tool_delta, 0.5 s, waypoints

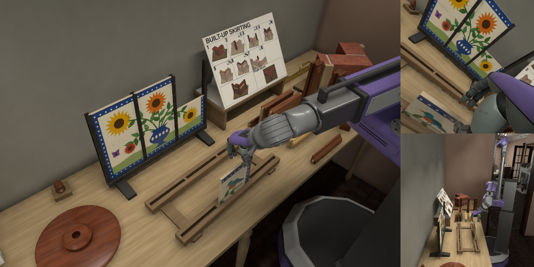R 122 699 646, 7 100 6, -63 0 78, 34, tips 15 23 122, 24 72 122, 6 72 123, -9 32 78, -18 32 70. Base. Camera 904, 0 68 74, 100 0 0

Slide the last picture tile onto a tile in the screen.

R501500506500500500501t500500500i500500500r500500499l500500500 B500500500
